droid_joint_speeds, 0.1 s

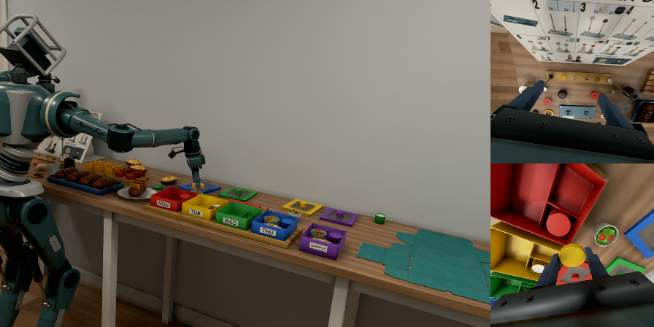R joints 119 105 -116 86 -103 81 33, 307 -673 100, 14 -15 -98, 76 65 1, 47. L joints 104 59 -83 75 -88 110 7, 498 421 279, 1 0 -100, -18 -98 0, 102. Torso joints 451. Base. Camera -1137 -1496 585, 90 38 -23, 41 -91 10

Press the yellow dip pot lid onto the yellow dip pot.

[-0.04, -0.19, 0.04, -0.98, 0.21, -0.11, -0.63, 0.65, 0.03, -0.02, 0.01, -0.04, 0.00, 0.03, -0.02, 0.07, -0.017, 0.000, 0.000, 0.00]
